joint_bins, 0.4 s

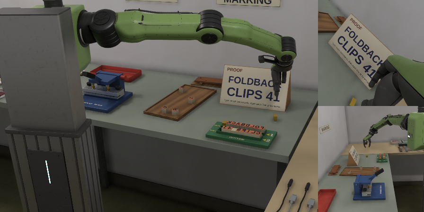R joints -53 95 37 57 91, 321 -725 131, 0 0 -100, 99 10 0, 17, tips 15 24 125, 16 69 126, 6 43 74, -10 40 66. Torso joints 693. Base. Camera -1344 -728 813, 88 25 -41, 24 -97 -6

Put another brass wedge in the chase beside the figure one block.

128 128 128 128 128 46 128 128 128 128 128 128 128 128 128 128 128 128 96 128 128 128
